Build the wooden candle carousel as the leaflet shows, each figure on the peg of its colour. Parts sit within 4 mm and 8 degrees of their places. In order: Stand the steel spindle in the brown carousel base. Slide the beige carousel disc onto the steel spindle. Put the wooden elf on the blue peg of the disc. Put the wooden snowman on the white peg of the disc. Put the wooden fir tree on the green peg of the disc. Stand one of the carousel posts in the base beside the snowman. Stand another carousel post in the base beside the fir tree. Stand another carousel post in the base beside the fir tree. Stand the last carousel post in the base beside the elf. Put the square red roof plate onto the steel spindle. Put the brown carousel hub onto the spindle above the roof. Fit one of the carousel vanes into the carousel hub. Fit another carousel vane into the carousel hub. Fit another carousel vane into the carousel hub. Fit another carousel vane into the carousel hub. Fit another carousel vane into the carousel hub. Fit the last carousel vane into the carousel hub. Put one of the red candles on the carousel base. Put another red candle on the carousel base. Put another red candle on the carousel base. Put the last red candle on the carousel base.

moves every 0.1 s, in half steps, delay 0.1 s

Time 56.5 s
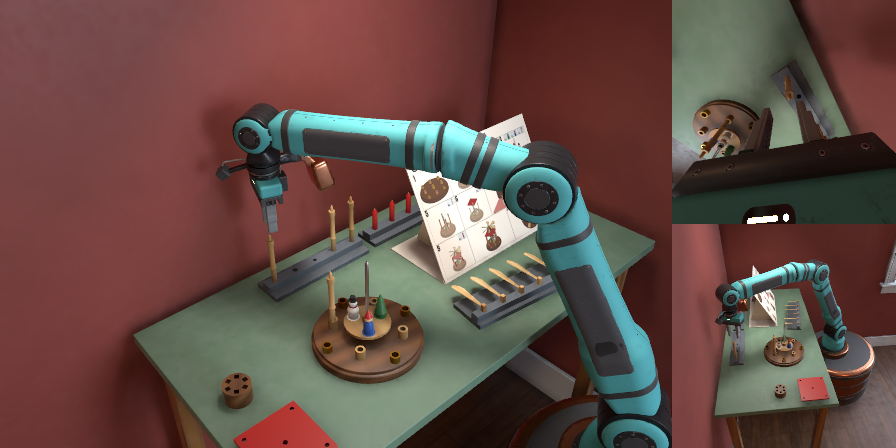C534 R454695538500600500467500594033

hold
R502506501
hold
hold
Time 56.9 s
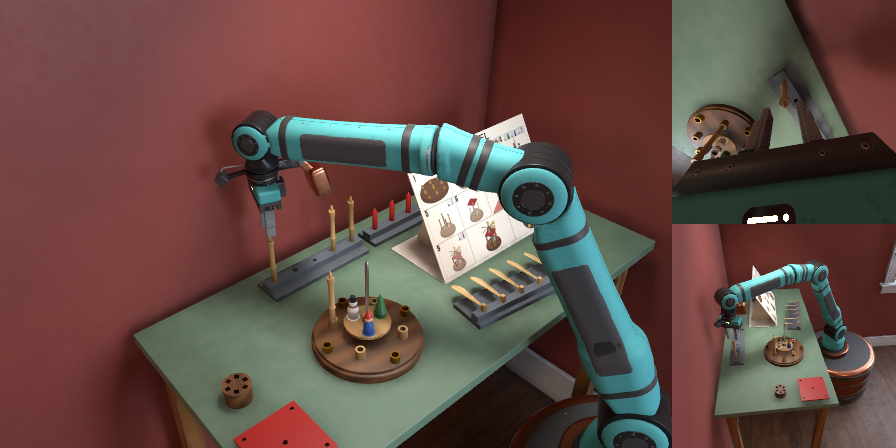C534 R453698539500600500467500594033

hold
R503510499
R502526501
R502548501
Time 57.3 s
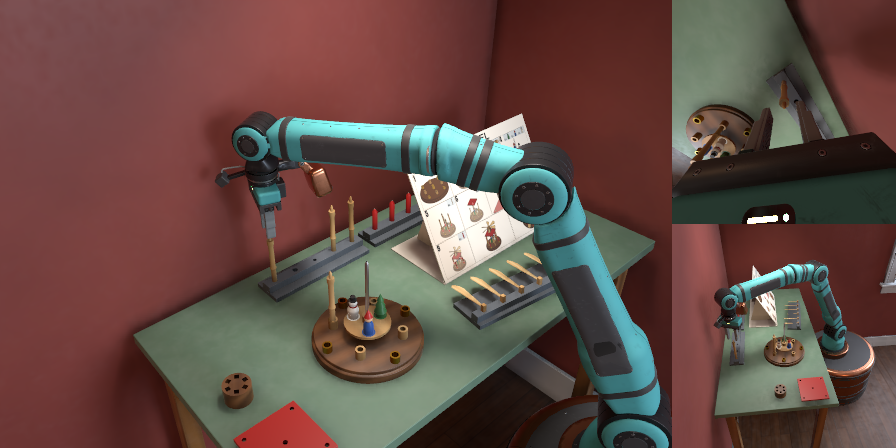C534 R453699539500600500467500594033

R502558501
R503552499
R503538499
R503520499
